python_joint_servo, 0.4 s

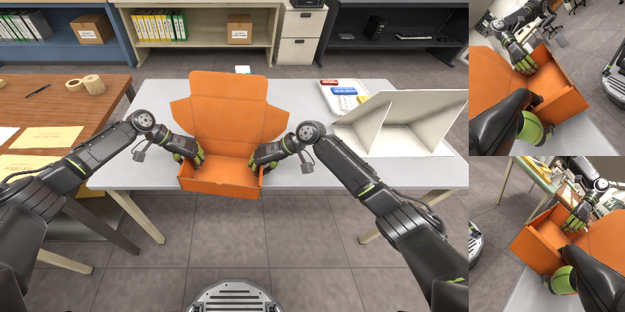R joints 42 29 -44 84 77 -74 -57, 494 -97 801, 6 4 -100, 4 100 4, 3, tips 17 45 123, 24 63 126, 4 62 123, -12 61 120, -27 63 108. L joints 56 37 -62 72 99 -69 -73, 520 155 805, 5 -5 -100, 6 100 -5, 17, tips 16 -33 123, 21 -64 125, 5 -66 124, -12 -67 121, -28 -66 109. Torso joints 400. Base. Head 0 50. Camera 100 0 1364, 64 0 -77, 0 -100 0
right.servo_j([0.737, 0.504, -0.762, 1.465, 1.350, -1.289, -0.988])
right.gripper.move(0.003)
right.move_thumb(0.017, 0.045, 0.123)
right.move_index(0.024, 0.063, 0.126)
right.move_middle(0.004, 0.062, 0.123)
right.move_ring(-0.012, 0.061, 0.120)
right.move_little(-0.027, 0.063, 0.108)
left.servo_j([0.981, 0.642, -1.079, 1.263, 1.729, -1.210, -1.267])
left.gripper.move(0.017)
left.move_thumb(0.016, -0.033, 0.123)
left.move_index(0.021, -0.064, 0.125)
left.move_middle(0.005, -0.066, 0.124)
left.move_ring(-0.012, -0.067, 0.121)
left.move_little(-0.028, -0.066, 0.109)
torso.move(0.400)
base.move(0.000, 0.000, 0.000)
head.move(0.000, 0.874)

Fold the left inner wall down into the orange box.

right.servo_j([0.738, 0.504, -0.763, 1.462, 1.353, -1.295, -0.993])
right.gripper.move(0.000)
right.move_thumb(0.017, 0.072, 0.107)
right.move_index(0.020, 0.039, 0.116)
right.move_middle(0.005, 0.054, 0.119)
right.move_ring(-0.012, 0.059, 0.120)
left.servo_j([0.978, 0.642, -1.081, 1.258, 1.725, -1.207, -1.265])
left.gripper.move(0.000)
left.move_thumb(0.018, -0.060, 0.112)
left.move_index(0.020, -0.045, 0.120)
left.move_middle(0.005, -0.057, 0.122)
left.move_ring(-0.012, -0.064, 0.121)
left.move_little(-0.027, -0.062, 0.108)
head.move(0.002, 0.873)
